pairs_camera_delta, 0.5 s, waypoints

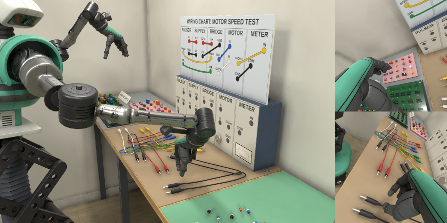R 41 184 901, -9 95 28, -25 -30 92, 7, tips 15 31 124, 15 62 126, 6 44 74, -10 40 66, -22 39 59. L -239 -262 1322, 1 95 31, -70 23 -67, 96, tips 15 12 123, 21 -106 124, 4 -106 125, -13 -107 122, -28 -104 102. Base. Camera 510, -1 -95 -31

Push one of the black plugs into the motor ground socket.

R: position x=-12 y=+44 z=+8 rotation rx=-0.1 ry=-5.7 rz=-1.9 grip=-1 thumb thumb_x=+0 thumb_y=+0 thumb_z=+0 index index_x=+0 index_y=+0 index_z=+0 middle middle_x=+0 middle_y=+0 middle_z=+0 ring ring_x=+0 ring_y=+1 ring_z=+0 little little_x=+0 little_y=+0 little_z=-1 | L: position x=+0 y=+0 z=+0 | base forward=+0 left=+0 turn_left=+0.0
